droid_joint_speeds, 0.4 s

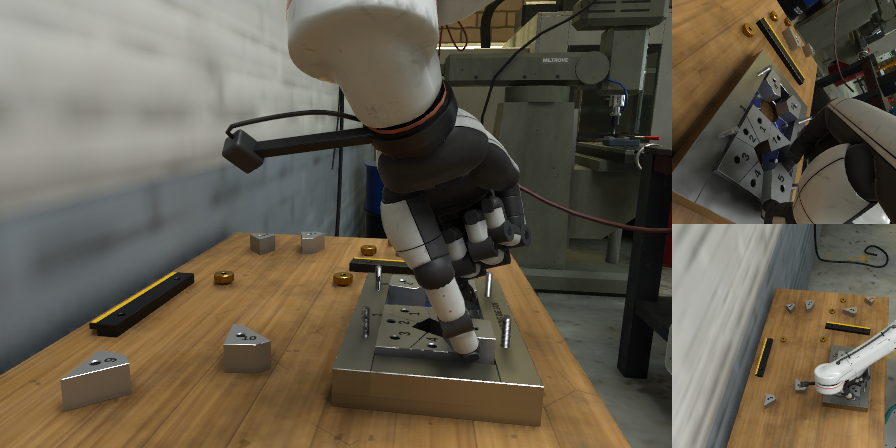R joints -30 27 90 -64 126 78, 476 166 62, -34 3 -94, -11 -99 1, 23, tips 22 36 176, 21 96 178, 9 64 89, -14 61 79, -31 60 72. Torso joints 455. Base. Camera 520 618 243, 16 -97 -20, -99 -16 1

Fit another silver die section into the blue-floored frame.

[0.00, 0.01, 0.01, 0.02, -0.03, 0.03, 0.94, -0.003, -0.005, 0.001, 0.000, 0.000, 0.000, 0.000, 0.000, 0.000, 0.000, 0.000, 0.000, 0.000, 0.000, 0.000, 0.000, 0.000, 0.000, 0.000]
